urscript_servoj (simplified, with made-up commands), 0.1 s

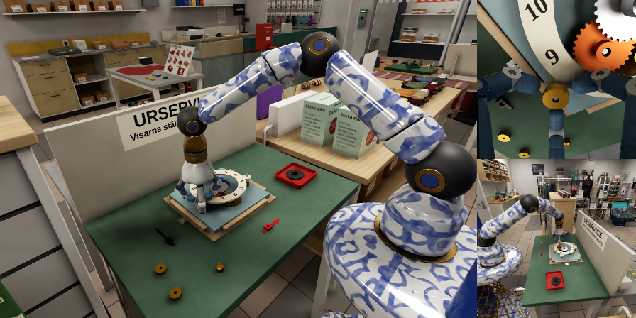R joints 2 52 47 87 -42 59 -152, 531 242 60, 1 0 -100, -88 -47 -1, 38, tips 0 -27 133, 23 13 133, -24 14 132. Torso joints 524. Base. Camera 11 580 549, 63 -60 -49, -70 -72 -2
servoj([0.0413, 0.9086, 0.8177, 1.5181, -0.7368, 1.0341, -2.6603])
rq_move(187)
set_thumb([0.000, -0.027, 0.133])
set_index([0.023, 0.013, 0.133])
set_middle([-0.024, 0.014, 0.132])
set_torso([0.524])
set_base([0.000, 0.000, 0.0000])

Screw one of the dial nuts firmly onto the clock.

servoj([0.0432, 0.9090, 0.8194, 1.5202, -0.7393, 1.0338, -2.6754])
rq_move(186)
set_thumb([0.000, -0.027, 0.132])
set_middle([-0.024, 0.014, 0.133])
set_base([0.000, 0.000, -0.0002])
